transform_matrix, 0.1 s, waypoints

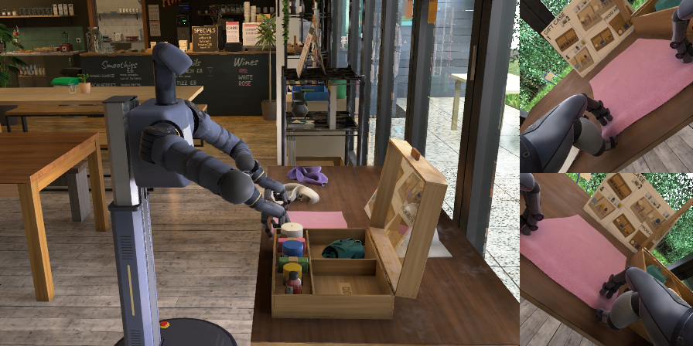R 425 -103 17, 11 1 -99, 99 7 11, 24, tips 15 25 124, 23 63 126, 6 64 125, -10 40 66, -21 39 60. L 423 108 18, 10 -1 -99, -99 7 -10, 25, tips 14 -24 125, 24 -65 125, 6 -64 125, -10 -40 66, -21 -39 59. Base. Camera 470 -1740 743, -6 95 -30, 100 6 -2
right matrix: -0.074 0.991 0.108 0.425 0.997 0.073 0.008 -0.103 0.000 0.108 -0.994 0.017; gripper: 0.024; thumb: 0.015 0.025 0.124; index: 0.023 0.063 0.126; middle: 0.006 0.064 0.125; ring: -0.010 0.040 0.066; little: -0.021 0.039 0.060
left matrix: -0.068 -0.992 0.104 0.423 -0.998 0.068 -0.010 0.108 0.003 -0.105 -0.994 0.018; gripper: 0.025; thumb: 0.014 -0.024 0.125; index: 0.024 -0.065 0.125; middle: 0.006 -0.064 0.125; ring: -0.010 -0.040 0.066; little: -0.021 -0.039 0.059
base: 0.000 0.000 0.000

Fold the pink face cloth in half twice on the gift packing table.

right matrix: -0.075 0.986 0.148 0.431 0.997 0.074 0.011 -0.103 0.000 0.148 -0.989 0.014; gripper: 0.014; thumb: 0.015 0.029 0.124; index: 0.023 0.056 0.125; middle: 0.006 0.058 0.125; ring: -0.010 0.040 0.067
left matrix: -0.069 -0.987 0.147 0.430 -0.998 0.069 -0.009 0.108 -0.001 -0.147 -0.989 0.013; gripper: 0.012; thumb: 0.015 -0.032 0.124; index: 0.024 -0.060 0.125; middle: 0.006 -0.057 0.125; little: -0.021 -0.039 0.060
